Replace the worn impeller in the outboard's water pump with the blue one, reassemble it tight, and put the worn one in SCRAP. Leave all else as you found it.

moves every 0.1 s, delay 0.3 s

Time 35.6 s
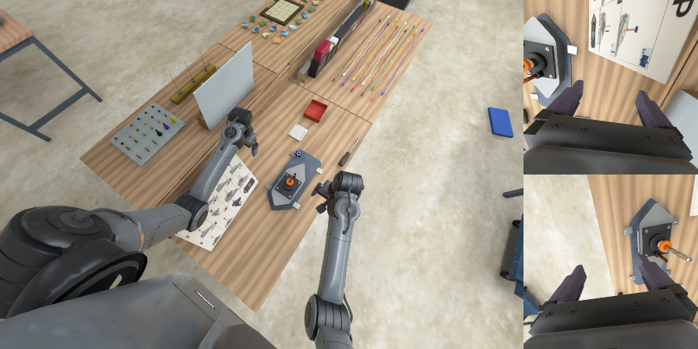C569 R563689294500600500420500559094e539644207 L481694357500600500419500559094e443645275 E536569

hold
R501499500501497499500 L501499501502502500500
R504497500502494497500 L503497503505506500500
R508493500505487492500 L507493506510513501500
R511489501508478488500 L511488509517521503500
R513486501508470484500 L515484510522528504500
R514484502508464480500 L519481509525534506500
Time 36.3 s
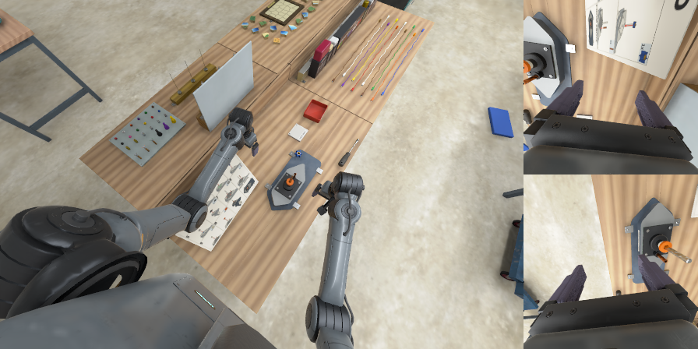C569 R564688294504600503416502554094e540644206 L482693358500600505423497564094e442646275 E536569

R514484501507462479500 L523479507526536508500
R511485500505462478500 L525479503525537509500
R508486500503462478500 L526480499525537510500
R507487500502462477500 L527482494525537511500
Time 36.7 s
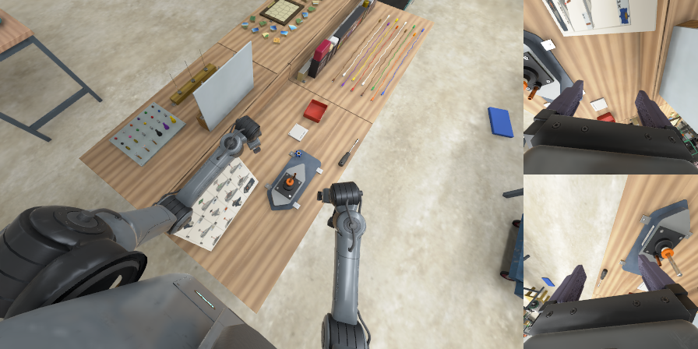C569 R570681294524595522403523510094e549646196 L489686363502592539460466585094e430647274 E536569

R504488499501462477500 L525485490524536513500e463461546
R502491497499463478500 L524487488523535514500e478466537
R500494495498464477500 L524489484522535514500e488469532
R498496494498464477500 L522492480523535515500e494473527
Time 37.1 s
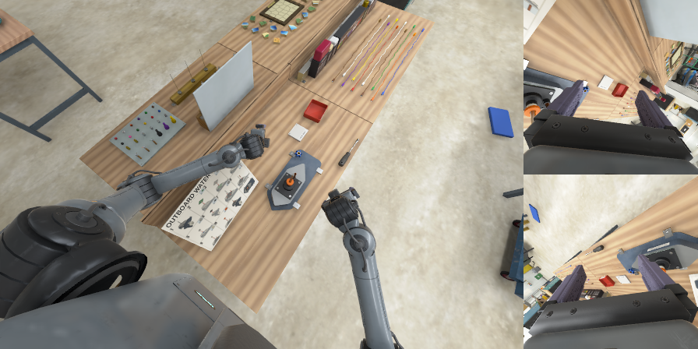C569 R573675294537582544426554459094e569641184 L500677361518574565515432572094e408636289 E536569

R498498492497463476500 L521495476523535516500
R496501489497463476500e531458495 L520500471522536517500
R494504487497463476500 L518503469522536518500
R492507485496462476500 L514507466522536518500
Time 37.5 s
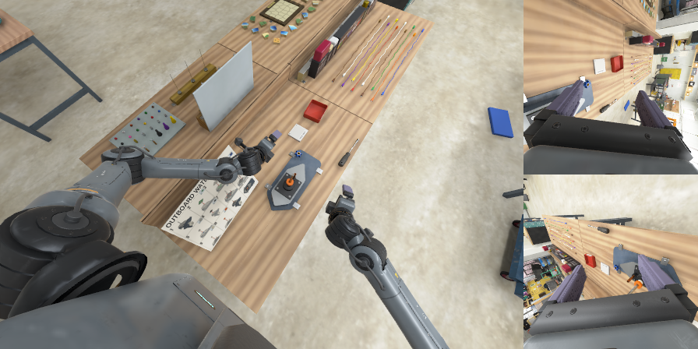C569 R573673292534571562482569430094e595621181 L511673353541556572559423526094e402623303 E536569

R491509483497462475500 L511510463522537518500
R489511481498462476500 L507514460521537517500
R489514477498462476500 L501517458519538517500
R489517474498462476500 L497520455518538517500
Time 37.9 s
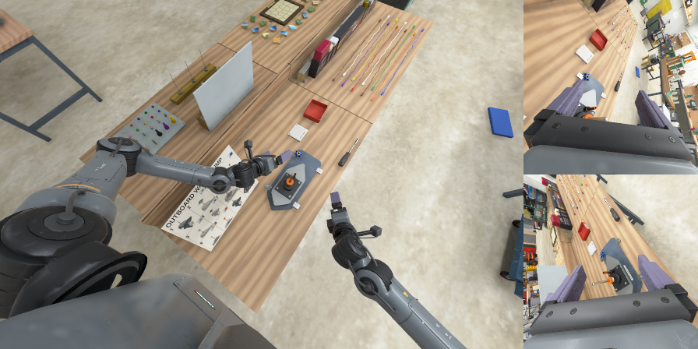C569 R570675286520564574547560435094e606606177 L518675338564547560575444464094e400617308 E536569

R488519471499461477500 L490521454517539516500
R487521467501461479500 L484523451515540514500
R488522466502462481500e504488489 L479522453511538512500
R489521467503466484500 L477518457508533510500
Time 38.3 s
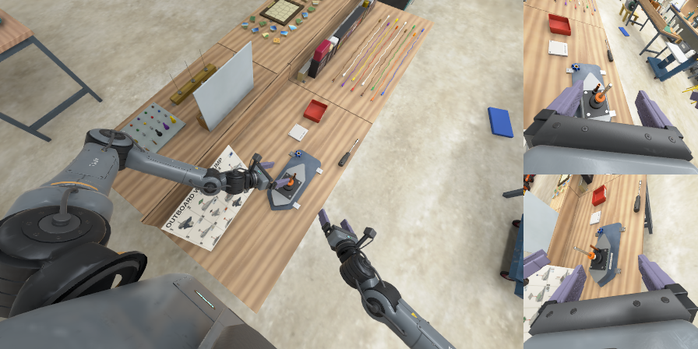C569 R564681275499563578591532475094e609599171 L518683319579552532548479415094e397611310 E536569

R492517473503473488500 L481512468505524507500
R493512480502482492500 L487508479502515504500
R497506490501491496500 L493504489500508502500
R499502496500496499500 L497501496
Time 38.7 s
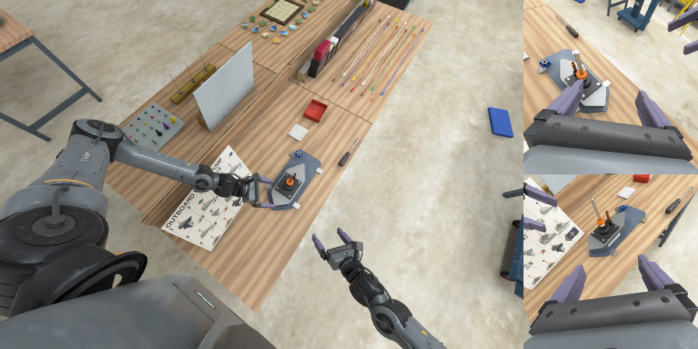C569 R560690261475564573596506528094e610595165 L509691300578562499500499400094e393605313 E536569

L499500500500501500500
hold
L500500500
B500499502
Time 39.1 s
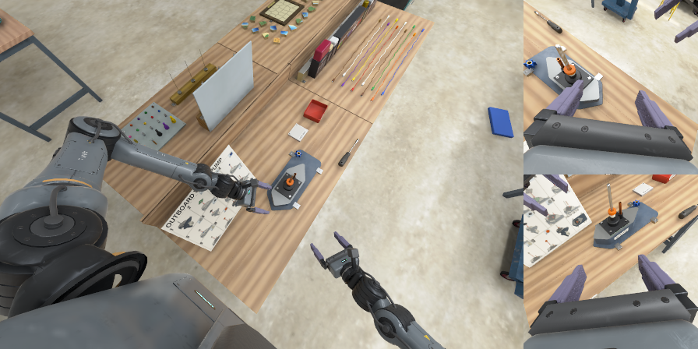C569 R558693257469564570591500540094e610594164 L506693295576564492489500401094e393603313 E536569

B502496506
B503492512
B505487519
B507483527
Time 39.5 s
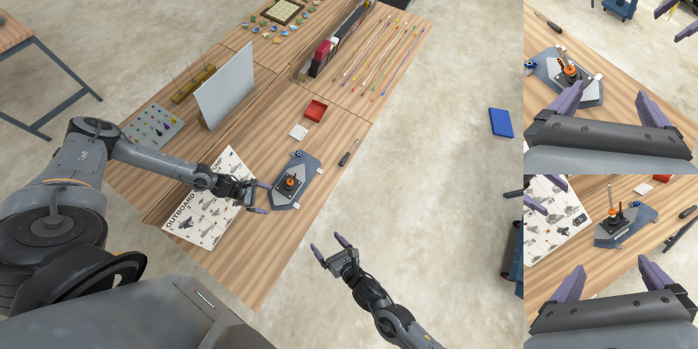C569 R558693257469564570591500541094e610594164 L506693295576564492489500401094e393603313 E536569

R501500500 B509479533
B511475539
B512472545
B514468550
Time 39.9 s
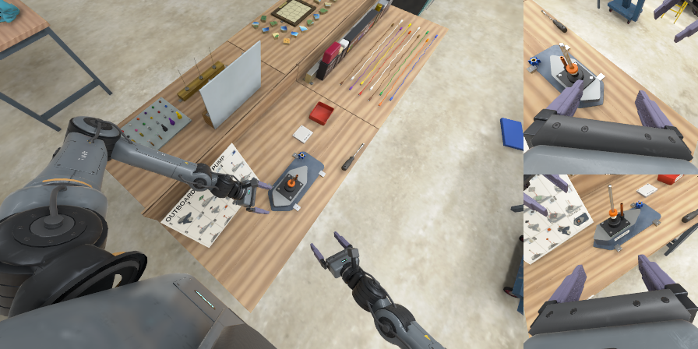C569 R564696261468564569591500542094e616597168 L511696299576564493491500400094e398606316 E536569

B516465555
B517462561
B519460565
B520457569
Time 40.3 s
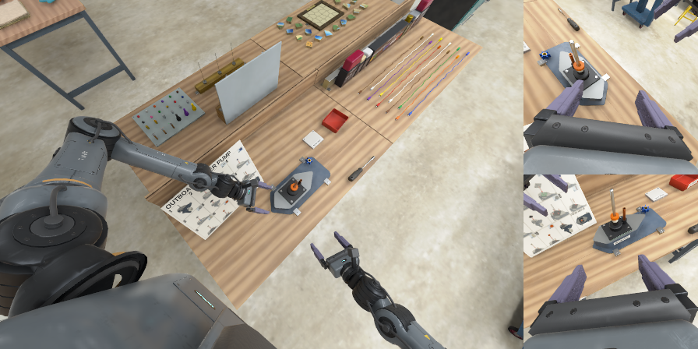C568 R557690258468564569591501542094e608591164 L504689295576564493491500400094e390600313 E536569

B521455572
B522452576
B523451579
B524450581
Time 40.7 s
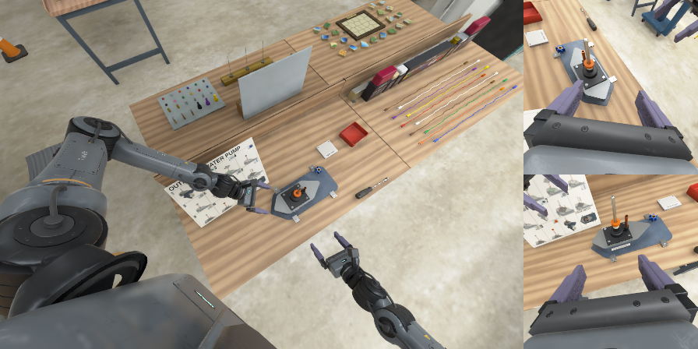C568 R561692262467564569590500543094e612594167 L508692299576564494492500400094e394603316 E536569

B525449582
B525448583
B525448583
B525448583
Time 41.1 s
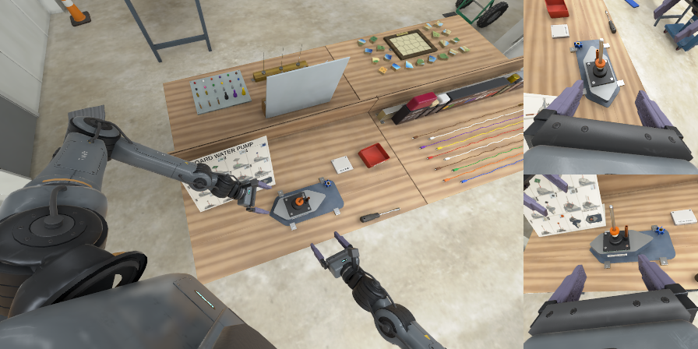C569 R560695262466564569590500543094e611596167 L506695299576564494492500400094e393605316 E536569

B525449583
B524450582
B524451580
B523451578
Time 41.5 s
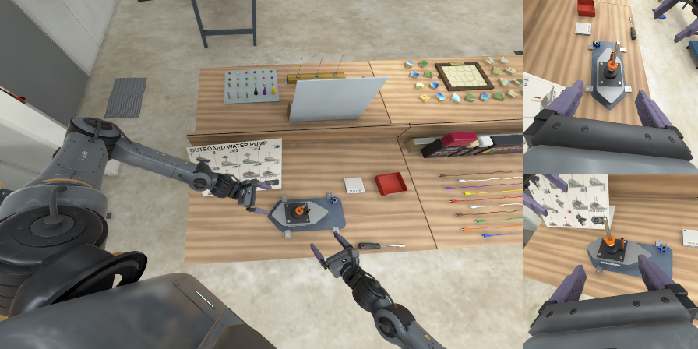C569 R563694259467564569590500543094e614595165 L510694297576564494492500400094e396604315 E536569

B522453575
B521455572
B520458568
B518460564
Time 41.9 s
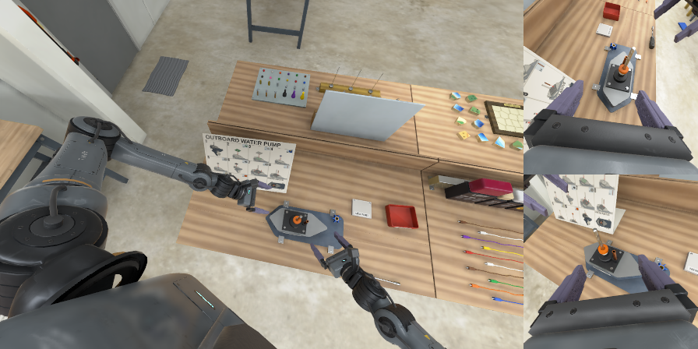C569 R565695258466564569590500544094e617596164 L511694294576564495493500400094e397605310 E536569

B517463559
B515466554
B514469549
B512472543
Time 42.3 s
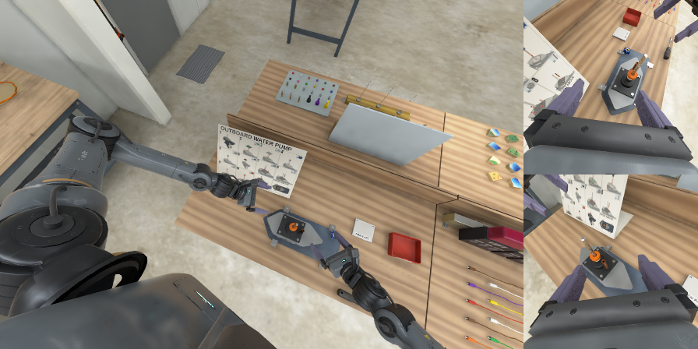C569 R560693260467564569590500543094e611595167 L507693298576564493491500400094e393604315 E536569

B510476537
B508481531
B506485525
B505488518
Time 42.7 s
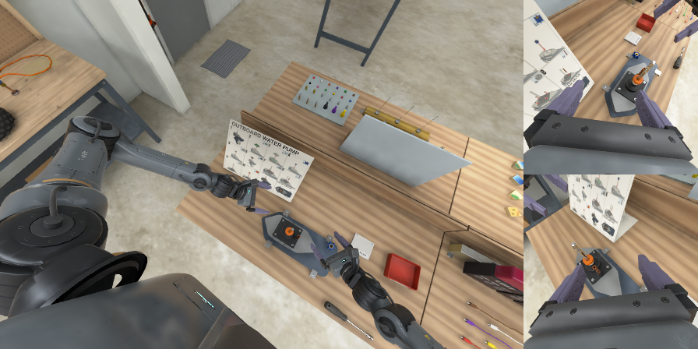C569 R560692254468564570591500542094e611593161 L507692292576564493490500400094e393603310 E536569

B503492512
hold
hold
hold
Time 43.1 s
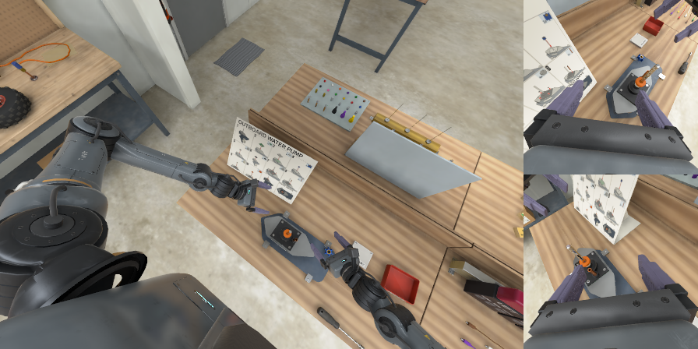C568 R560692262468564570591500541094e612593169 L507692300576564492490500401094e393602317 E536569

hold
hold
R500505500e500504500 L500505500e500505500
R500513500e500512500 L500513500e500513500
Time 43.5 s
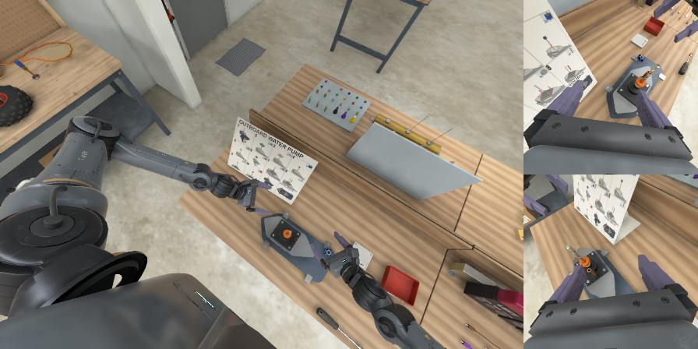C568 R559692261469564570591500541094e612593169 L507692300576564492489500401094e393602317 E536569

R500520500e500519500 L500520499e500519500
R500523500e500522501 L500523500e501522500
R500523500e500522500 L500523500e500522500
R500519500e500520499 L500519500e499520500
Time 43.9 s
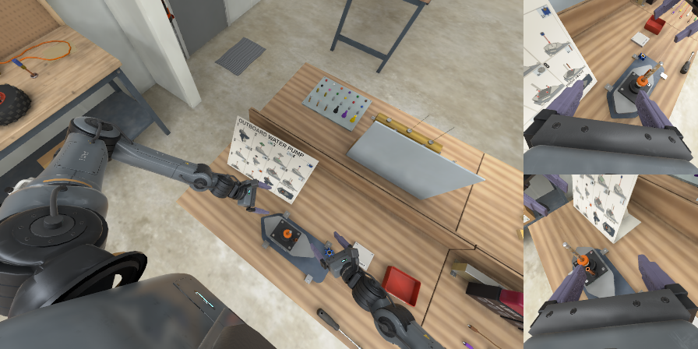C569 R559694254469564570592500540094e611593162 L507694293576564491489500401094e394603311 E536569

R500511500e501513498 L500511500e498514500
Le499505500
hold
hold
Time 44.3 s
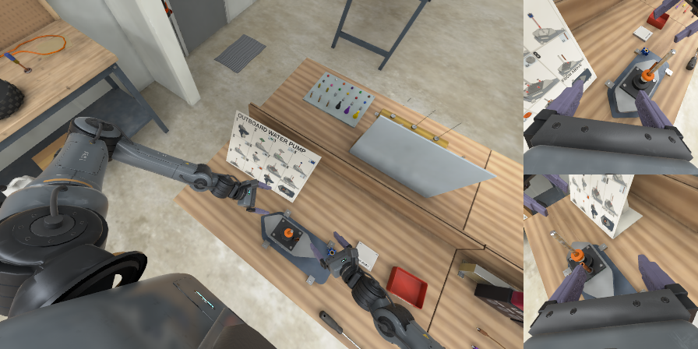C569 R560695254468564570591500541094e613596162 L508695292576564492490500401094e395605308 E536569

hold
hold
R487503496 L501502490
R473505491 L503504479
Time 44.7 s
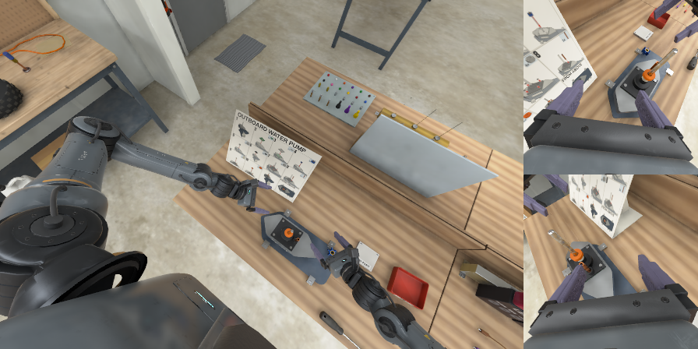C569 R561694254468564570591500541094e613595162 L508694292576564492490500401094e394605308 E536569

R460507485500501500500 L505506467
R455508484 L507506460500501500500
R458508485 L507506456
R467506489 L507506458
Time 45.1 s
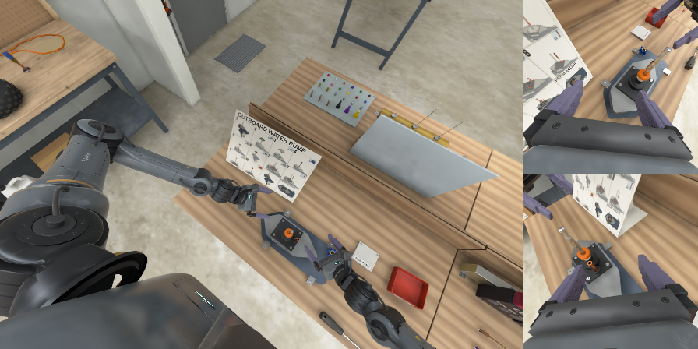C569 R553696251468564570591500541094e613597162 L509695286576564492490500401094e395606308 E536569

R483503494 L507505465
R495501498 L505503474
L503502487
L501501496500501500500
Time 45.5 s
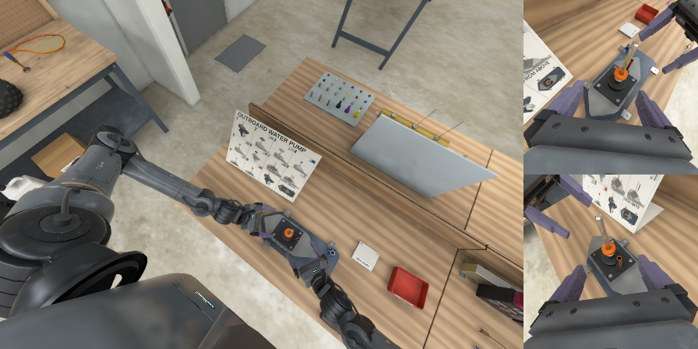C569 R537698245469564570591500540094e609606164 L512698267576564491489500401094e399615304 E536569

hold
hold
R501500500500501500500
hold
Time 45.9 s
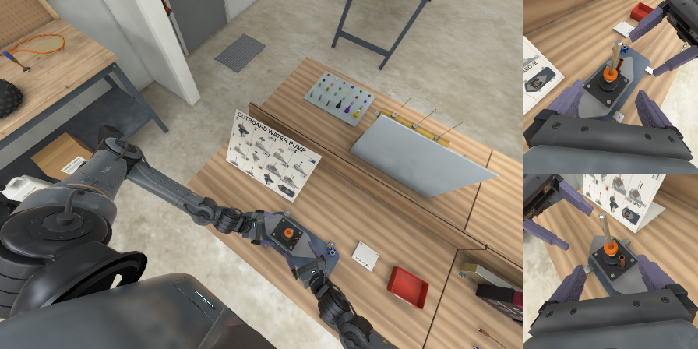C569 R536699245469564570591500540094e608607164 L513698262576564491488500401094e401619302 E536569

R500500500500500500500
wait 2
E492500
E469500
E436500
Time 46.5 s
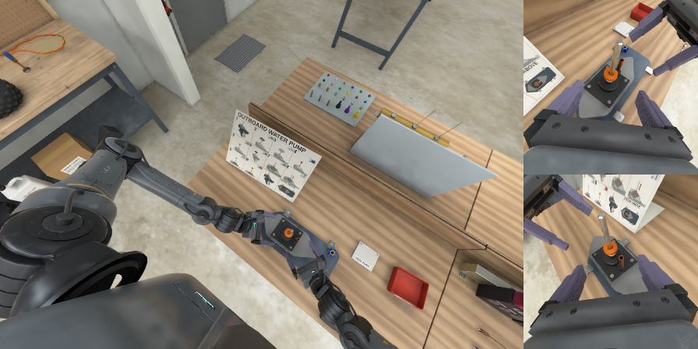C569 R536698245469564570592500540094e608607164 L513698263576564491488500401094e401619302 E536569

E404500
E381500
E374500
E383500
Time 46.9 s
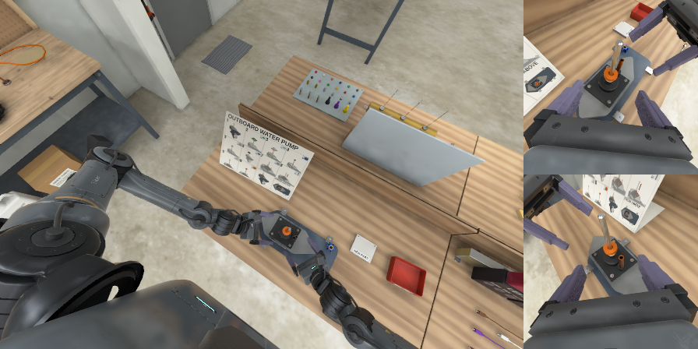C569 R532700253465564568589500546094e609609176 L508700269576564496495500400094e393620301 E529569

E408500
E443500
hold
hold
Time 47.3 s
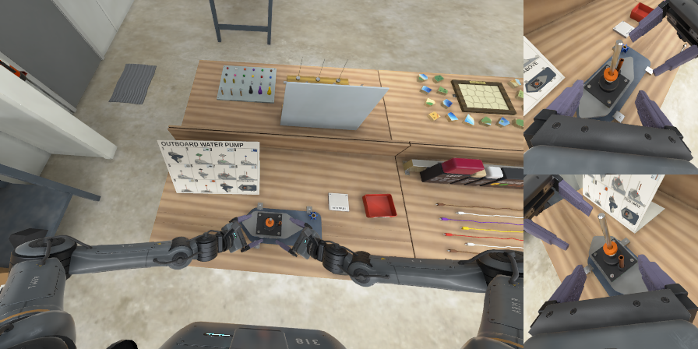C569 R522697264437564543557500582094e626606233 L493697266569564533543500410094e377617240 E500569

hold
hold
hold
hold
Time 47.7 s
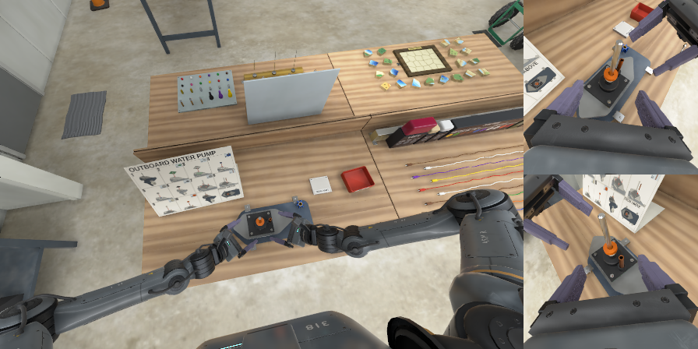C569 R516698271428564526534500594094e625607266 L487698266559564549564500423094e381618212 E489569

R488502504500500500460
R476504508500500500460
R466509512500500500460e472515516
R465514512e468517516
R474516509500500500472
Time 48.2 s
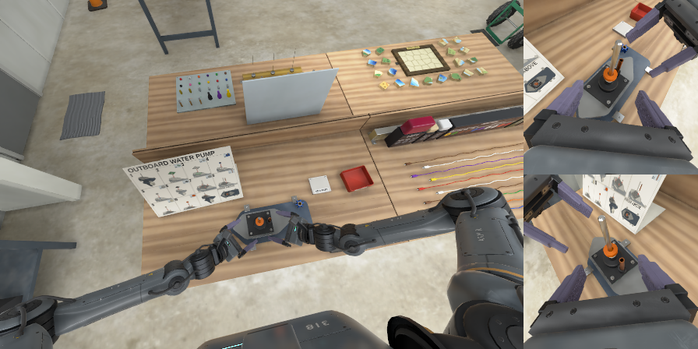C569 R512699272428564526534500594094e623608268 L487698266559564549564500423094e381618211 E488569

R485516505
R492515503
R494511503
R496506502
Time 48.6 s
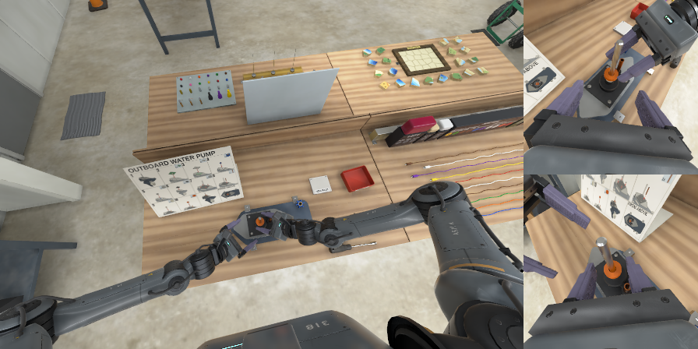C569 R500704276428564526534500594052e611614274 L487698266559564549564500423094e381618211 E488569

hold
hold
R500500500500500500477
R500500500
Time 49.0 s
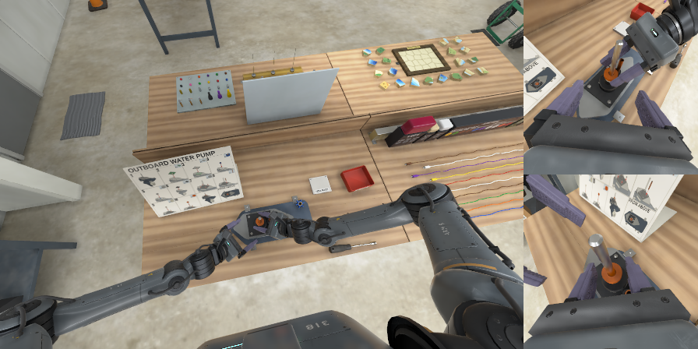C569 R497708277428564526534500594052e607618274 L487698266559564549564500423094e381618211 E488569

hold
hold
hold
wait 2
R500500500501500500494
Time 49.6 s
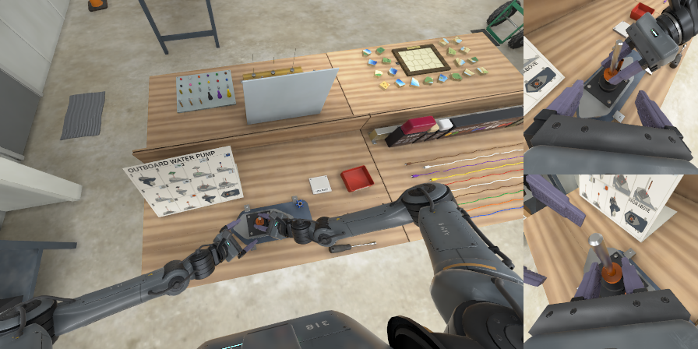C569 R497708277428564526534500594034e607618274 L487698266559564549564500423094e381618211 E488569

hold
hold
hold
R500488500
R500475500
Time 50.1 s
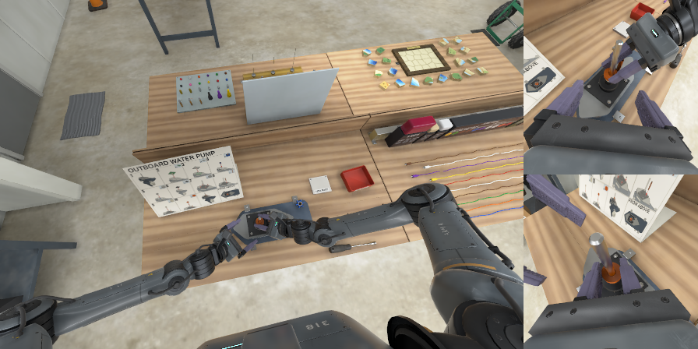C569 R497708277428564526534500594033e607618274 L487698266559564549564500423094e381618211 E488569

R500468500 L500500500
R500465500
R500463500
R500463500e511480506
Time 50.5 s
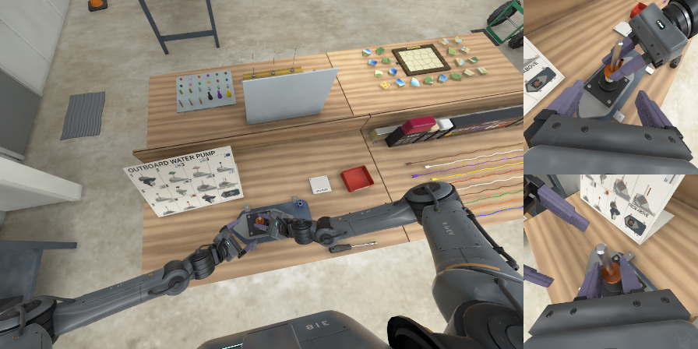C569 R497703277428564526534500594033e609615274 L487698266559564549564500423094e381618211 E488569

R501464500
R505468500
R519480497
R532492495
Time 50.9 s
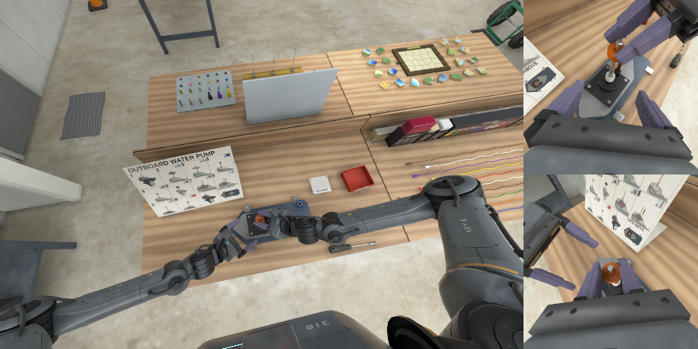C569 R497687277428564526534499594033e614608276 L487698266559564549564500423094e381618211 E488569

R540505493499500500500
R541515493
R536527494
R530537495e505505490
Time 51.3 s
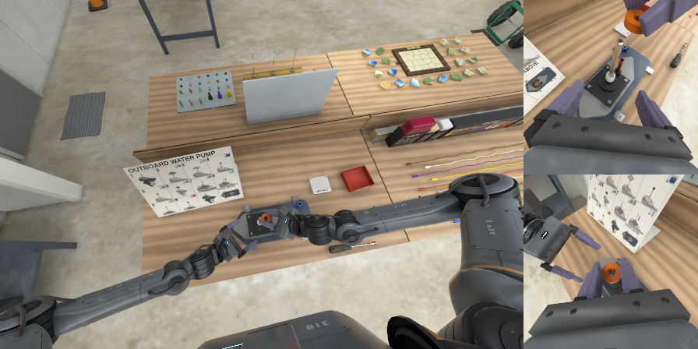C569 R505678276428564526534499594033e624600272 L487698266559564549564500423094e381618211 E488569

R526543496
R524545497
R524547496
R523547496 L502501501500500500460
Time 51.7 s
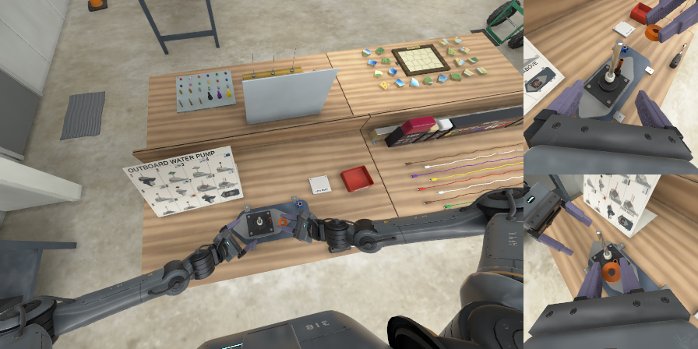C569 R521689273428564526534500594033e631598265 L487698266559564549564500423094e381618211 E488569

R523547496 L509505508500500500460
R523546496 L517510515500500500460
R520542497 L525517522
R515537498e489522489 L527522524500499500461e529520523
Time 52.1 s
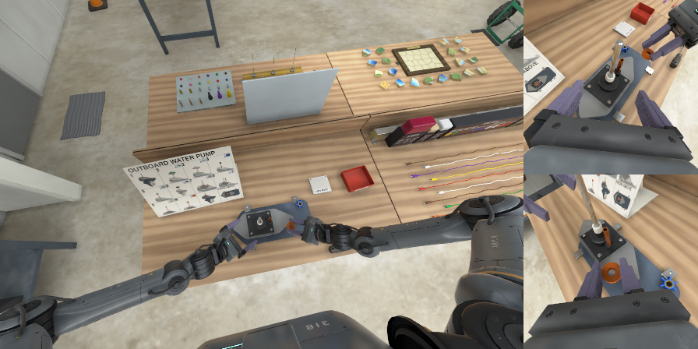C569 R532709272428564526534500594033e629606262 L487698266559564549564500423094e381618211 E488569

R508531500 L521521518
R503526499 L513519510
R499519499 L507516506
R499511500 L505511505
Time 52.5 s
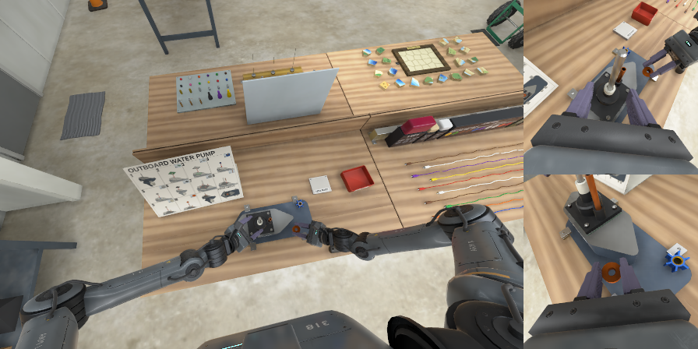C569 R540728270428564526534500594033e624616259 L497705274559564549565500424054e391626219 E488569

R500505501 L503506503
hold
hold
R500500500500500500519 L499500499500500500476
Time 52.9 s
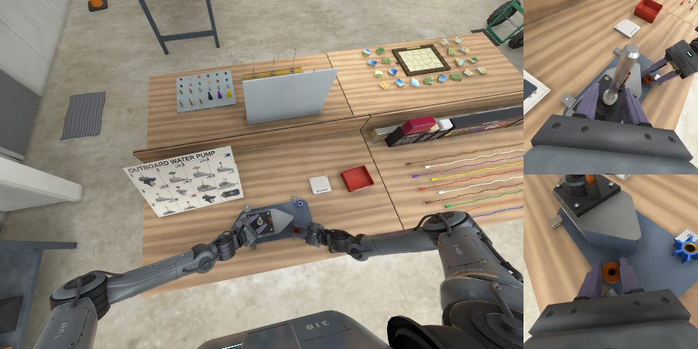C569 R541737270428564526534500594033e619622257 L501712278558564550565500424042e397630222 E488569

hold
L500500500
hold
hold
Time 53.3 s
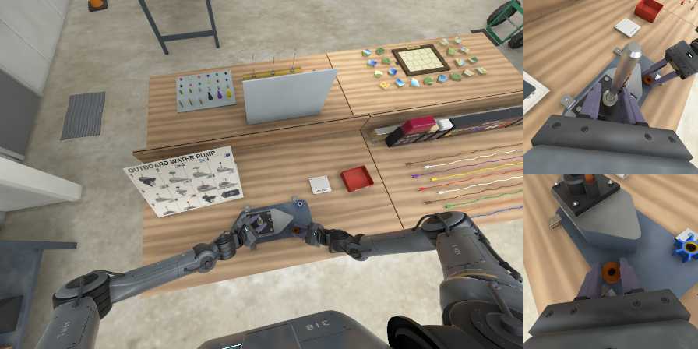C569 R541737270428564526534500594033e619622257 L502713278558564550565500424028e398630222 E488569

L500500500500500500493
hold
L500500500500500500504
hold
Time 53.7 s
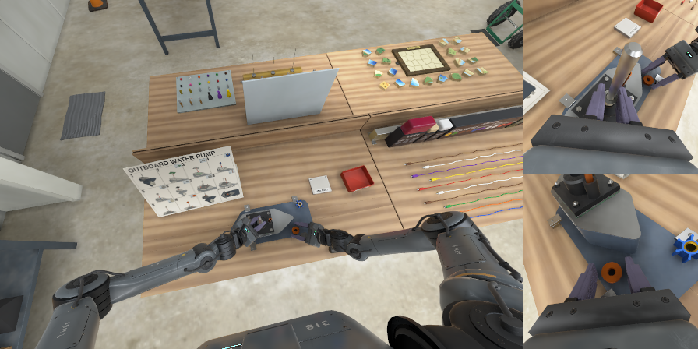C569 R541737270428564526534500594052e619622256 L502713278558564550565500424023e398630222 E488569

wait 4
R506494498 L500488500
R512487496 L500476500
R517483495 L500469500
R517481494500500499465 L500466500
R512483494499500497500 L500464501
R505486497498500495500 L500464500
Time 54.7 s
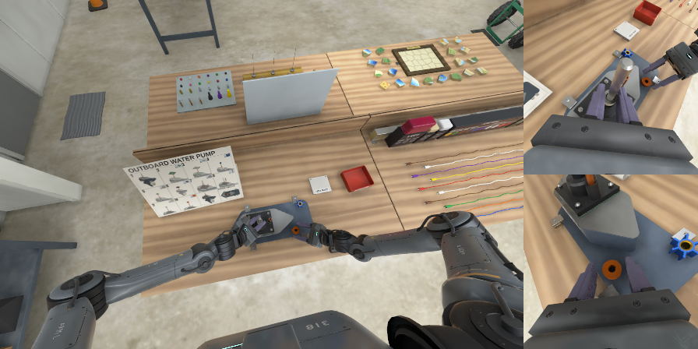C569 R543734269428564526534500594052e622620256 L502707278558564550565500424023e395628222 E488569

R494489500496500490500 L500464501
R485491502494500484500 L500465500
R479491502493500481500 L496469498
R478490502493499480500 L490476492
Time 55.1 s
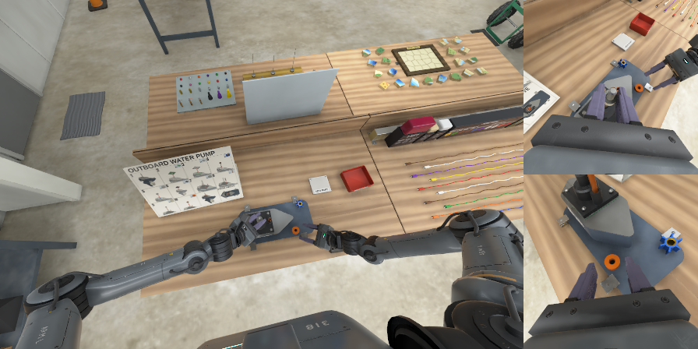C569 R548727267431568525534500594045e629612256 L501692278558564550565500424023e390623222 E488569

R479489501493499480500 L478488483
R480489502493500480500e472500532 L468500475
R479489501492500480500 L466513473
R480489502492500480500 L470523477
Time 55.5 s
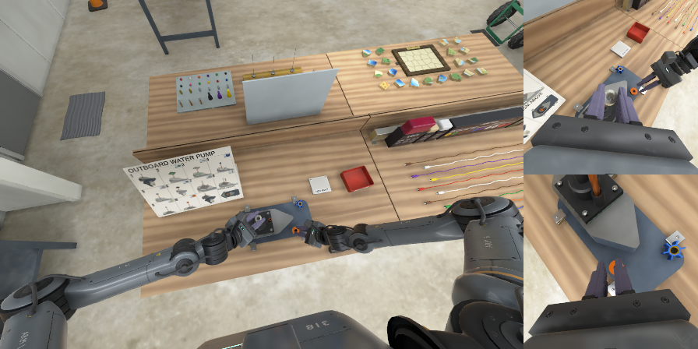C569 R540723268451586517534500594017e626608264 L499679276558564550565500424023e385618222 E488569

R482488504493502480500 L476533482
R484489503494506481500 L480541484e500502489
R488492502495514487500 L481545485
R493496500496524492500 L482546486
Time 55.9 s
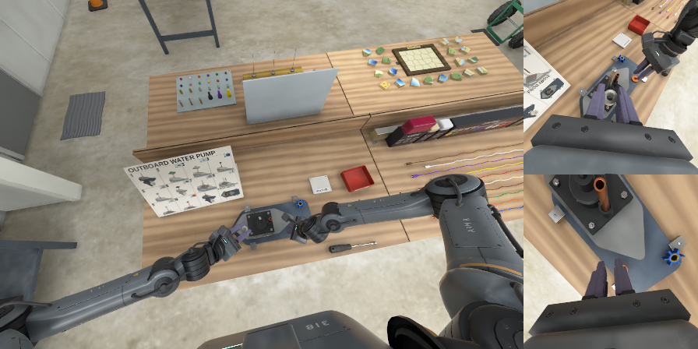C569 R532717268478597507533501594017e612608278 L486682266558564550565500424023e376611209 E488569

R499500498497533496500 L484546485
R499500499498538499500 L483545486
R500501500499541500500 L482545486
R500501500500541500500 L483545486
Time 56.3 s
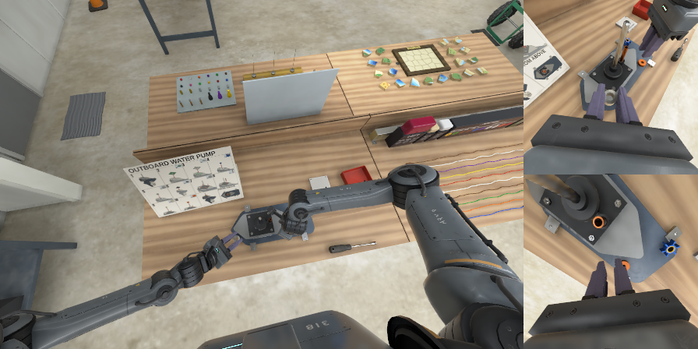C569 R527714270499600501552500585017e594613284 L477702259559564550565500424023e377614205 E488569

R500500499500541500500 L486541489
R500500500500541500500 L490536492
R500500500500540500500 L495530496
R500500500500537499500 L498525499
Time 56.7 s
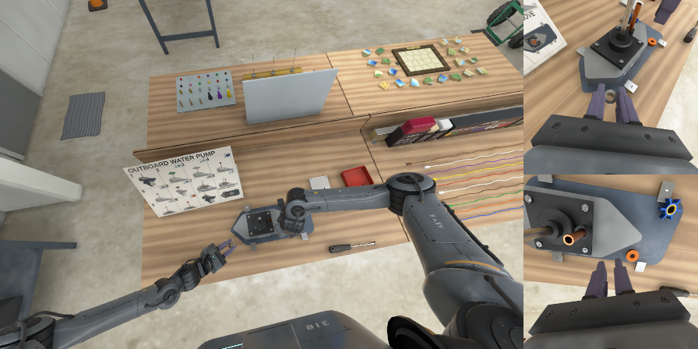C569 R526714270499600500591500541017e595617280 L469722253559564550565500424023e381620202 E488569

R500500500500529500500 L500517500
R500500500500521500500 L500510501500500501519
R501500500500511500500 L500505500
R499500500500503500500
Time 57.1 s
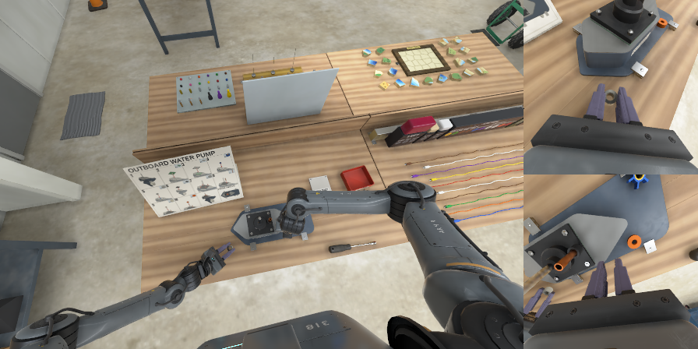C569 R526714269500600500598500482017e597621276 L467736251559564550565500424023e388627202 E488569

R499500500
hold
hold
hold
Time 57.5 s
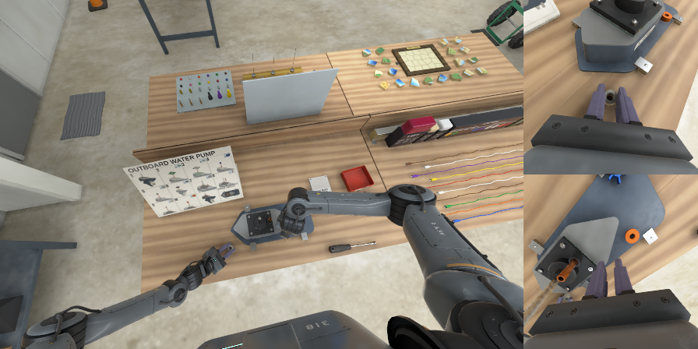C569 R526714269500600500593500463017e597622275 L467739251558564550565500424023e389629202 E488569

hold
R499501500500512500500 L493491494
R497502500500525500500e499505497 L486482489500500500475
R493503499500538501500 L482478487499500501500
